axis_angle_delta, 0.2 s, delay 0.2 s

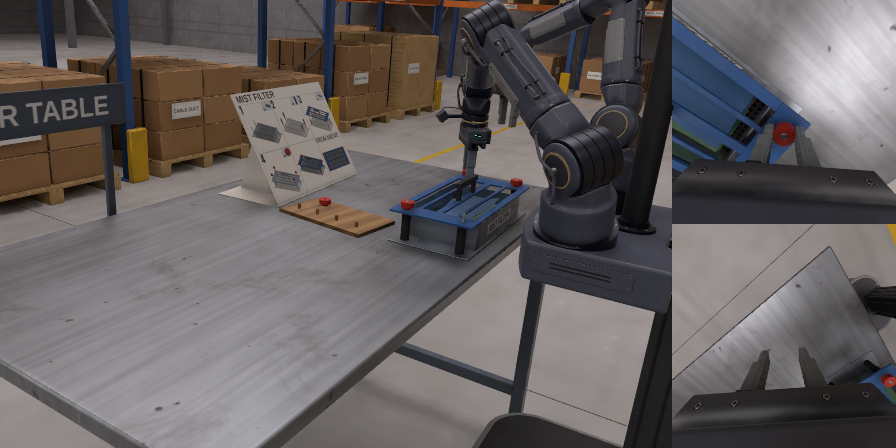R 390 -414 192, 0 0 -100, -82 57 0, 39. L 400 -161 91, 0 -2 -100, 55 -84 1, 27. Base. Camera -144 1409 491, 49 -81 -33, -85 -53 5

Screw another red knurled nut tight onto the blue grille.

right position: 0.0 0.0 0.0
left position: 0.0 0.0 0.0; rotation: 0.00 -0.02 -1.00 37.8; gripper: 2.1
base: 0.0 0.0 0.0
